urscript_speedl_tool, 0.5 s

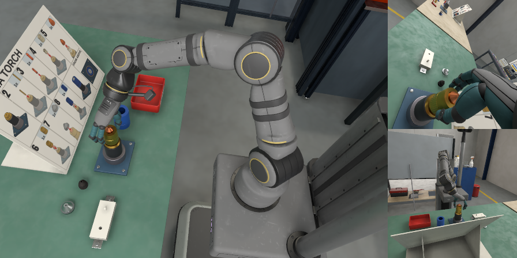R -151 674 428, -1 100 0, -58 0 -82, 48, tips 13 9 105, 18 70 105, 3 69 105. Base. Camera 815, 10 82 56, 99 -12 0

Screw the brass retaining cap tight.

speedl(in_tool([0.000, -0.002, 0.002, 0.00, -0.01, -2.05]), a=5)
rq_move(137)
set_thumb([0.000, 0.012, 0.000])
set_index([0.000, -0.010, 0.000])
set_middle([0.002, -0.009, 0.000])
set_base([0.000, 0.000, 0.000])
